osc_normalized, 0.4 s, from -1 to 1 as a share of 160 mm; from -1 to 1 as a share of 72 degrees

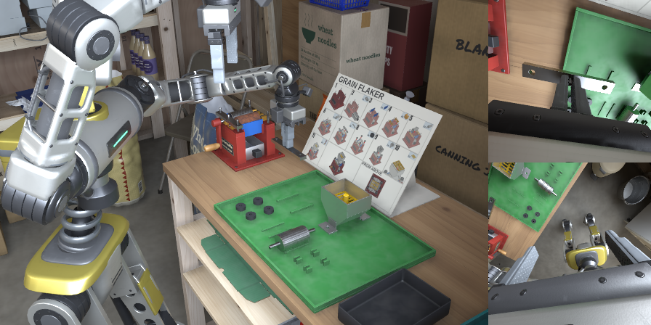R 339 39 506, 0 0 -100, 0 -100 0, 110. L 413 435 150, 0 1 -100, 65 -76 0, 7. Base. Camera 564 -904 817, -18 86 -48, 98 18 -5

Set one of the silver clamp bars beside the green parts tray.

[0.000, 0.000, 0.000, 0.000, 0.000, 0.000, -1.00, 0.223, -0.440, -0.387, 0.000, 0.000, 0.000, 1.00, 0.000, 0.000, 0.000]
